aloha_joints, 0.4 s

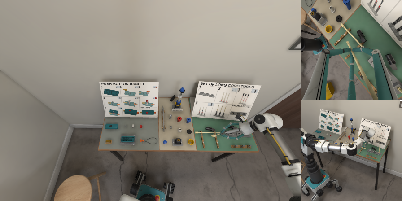R joints 102 65 -97 90 118 -81 79, 589 -347 95, -7 45 -89, 52 -74 -42, 5, tips 0 -10 198, 8 5 198, -6 4 198. Torso joints 261. Base. Camera 145 12 1012, 51 17 -84, 32 -95 -1
[1.780, 1.132, -1.700, 1.566, 2.067, -1.406, 1.384, 0.03, 0.000, -0.010, 0.198, 0.008, 0.005, 0.198, -0.006, 0.004, 0.198, 0.261, 0.000, 0.000, 0.000]

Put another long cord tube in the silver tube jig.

[1.872, 1.124, -1.768, 1.611, 1.784, -1.416, 1.304, 0.00, 0.000, -0.008, 0.197, 0.004, 0.002, 0.197, -0.003, 0.002, 0.198, 0.261, 0.000, 0.000, 0.000]
